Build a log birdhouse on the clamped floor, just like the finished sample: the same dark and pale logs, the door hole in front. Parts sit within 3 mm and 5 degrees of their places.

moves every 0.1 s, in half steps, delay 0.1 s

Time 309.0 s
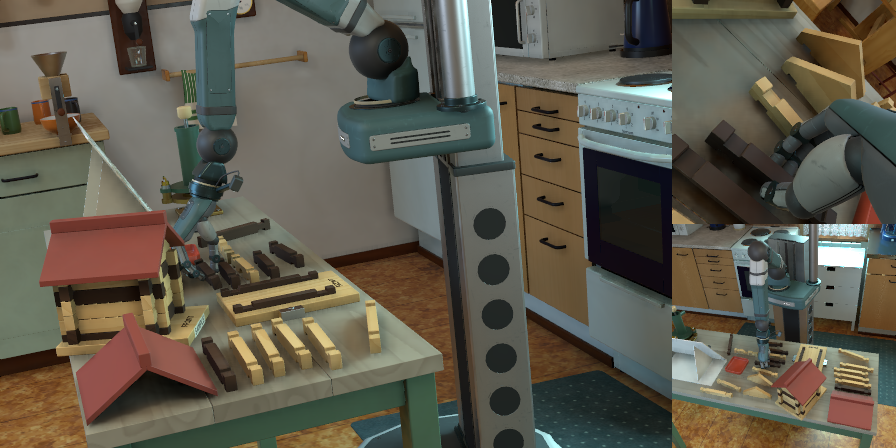C514 R424631714525597507409526468012t515534624i524561625m507561625e457487731

hold
R504476489501498502500
R509448475500494503500
R524430446498486504500
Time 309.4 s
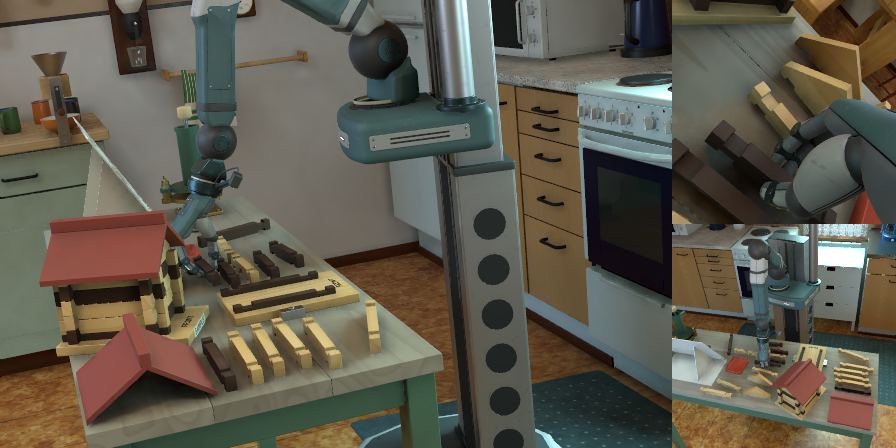C514 R424626713524597507409525466012t515534624i524561625m507561625e461482731

R536426416499476506500
R547428398498470507500
R557432390498468507500
R564436390496470505500
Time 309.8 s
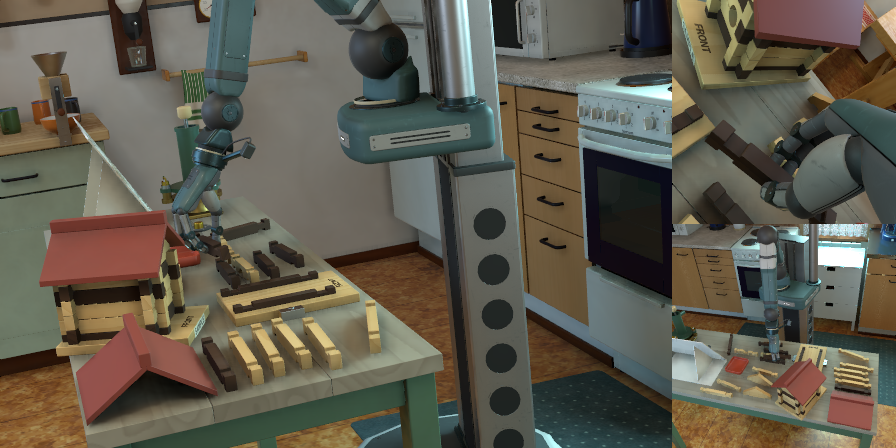C514 R431611695518598510417520448012t515534624i524561625m507561625e476472727

R569440396496470505500
R565450411496476505500
R557462430496482505500
R540480457498490501500
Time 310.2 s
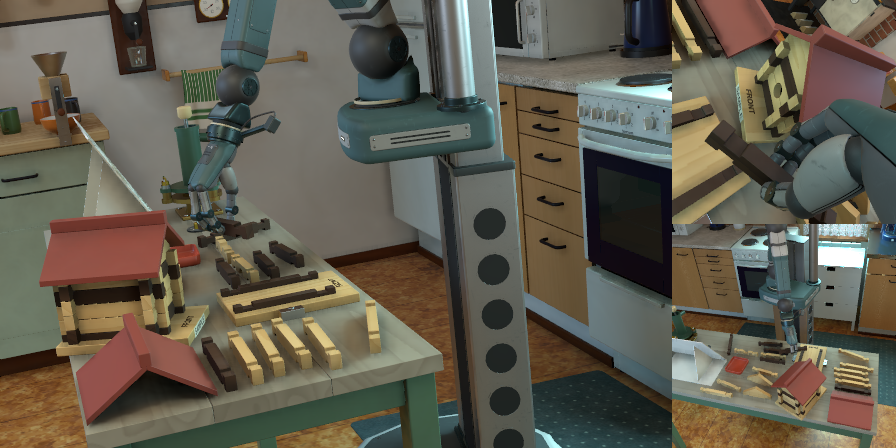C514 R441600679512599510427515433012t515534624i524561625m507561625e488467726

hold
hold
hold
hold
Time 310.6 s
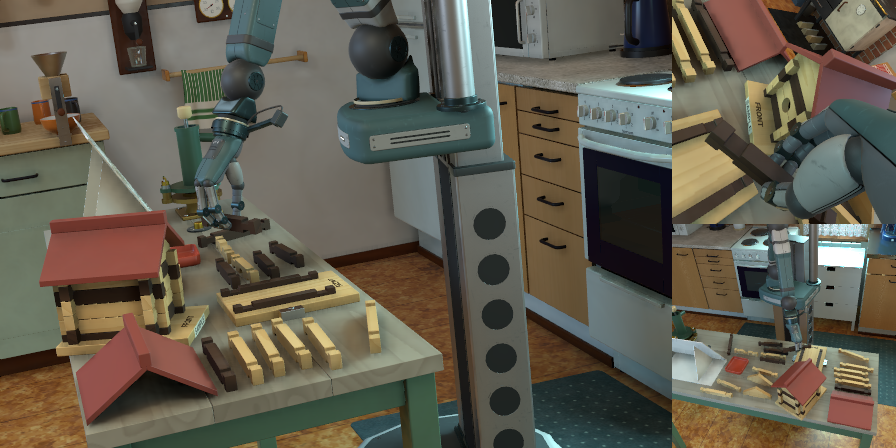C514 R443599677513599510428516432012t515534624i524561625m507561625e489466726

hold
R513502490
R514502489
R514500489
hold
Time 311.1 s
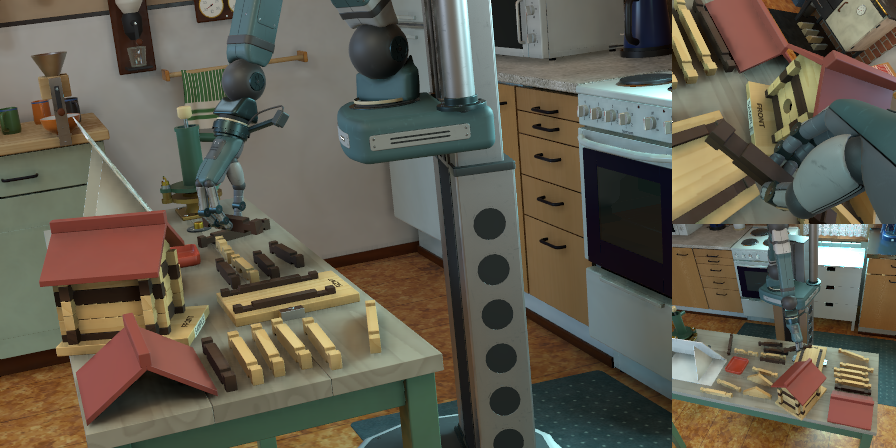C514 R443599676513599509428516432012t515534624i524561625m507561625e490466726

hold
hold
B500500497
B500500489
B500500478
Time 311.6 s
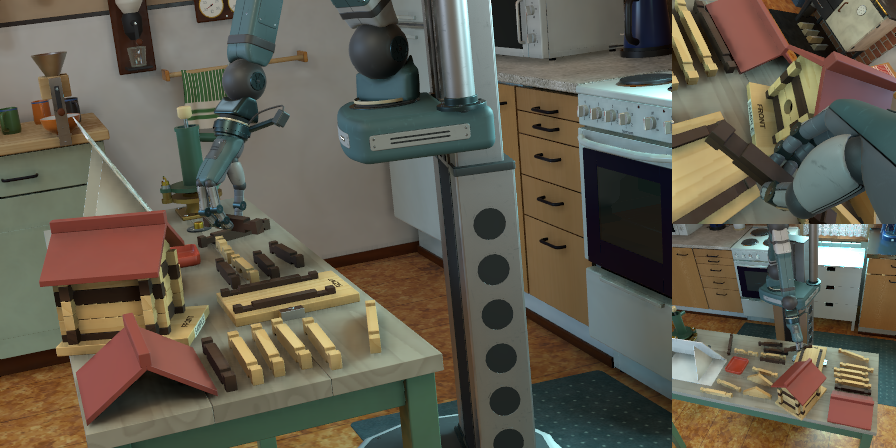C514 R443599677513599509428516432012t515534624i524561625m507561625e489466726

B500500467
R509502495 B500500457
B500500448
B500500440
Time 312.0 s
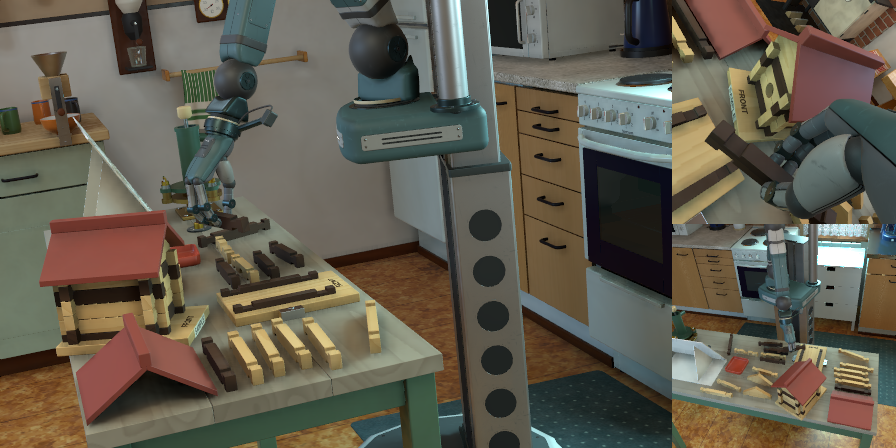C514 R435599687514599508421516440012t515534624i524561625m507561625e486466732

B500500433
R508500491 B500500427
B500500422
B500500419
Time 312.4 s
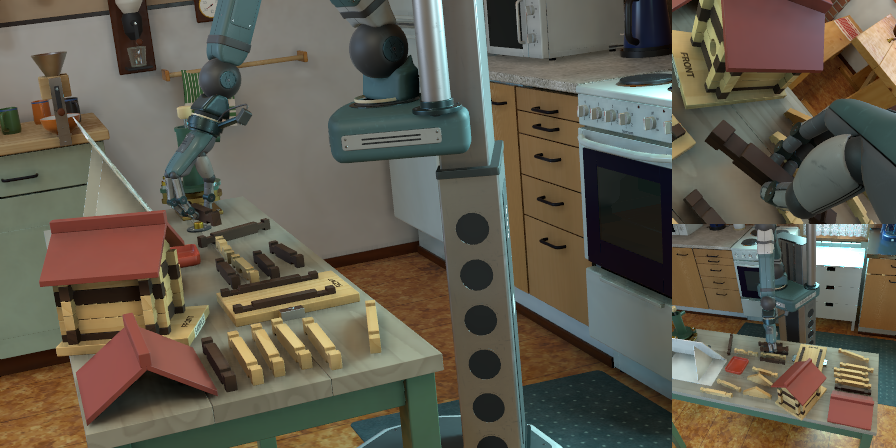C514 R424599708515599505411516458012t515534624i524561625m507561625e482466742

B500500419
B500500419
B500500421
B500500423
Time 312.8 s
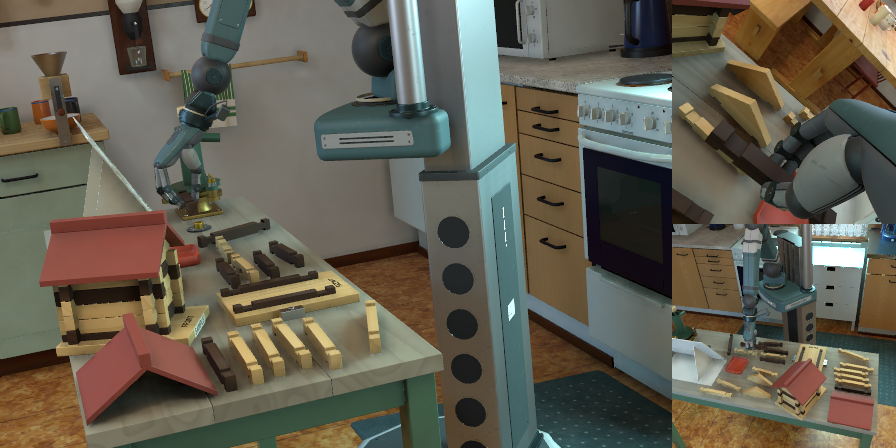C514 R416599735516599501403516480012t515534624i524561625m507561625e481466754

B500499428
B500499435
R503500488501500502500 B500499443
B500499451
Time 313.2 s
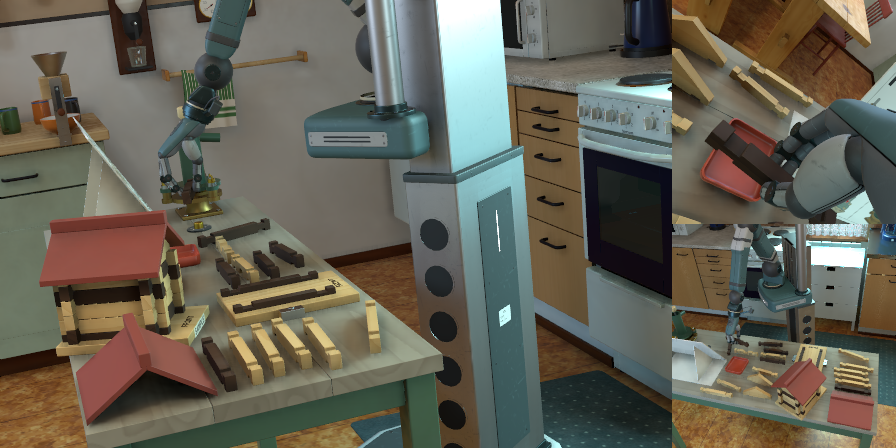C514 R414599759516599498401516500012t515534624i524561625m507561625e481466764

B499499459
B499499471
B500499482
R508498524 B500499492
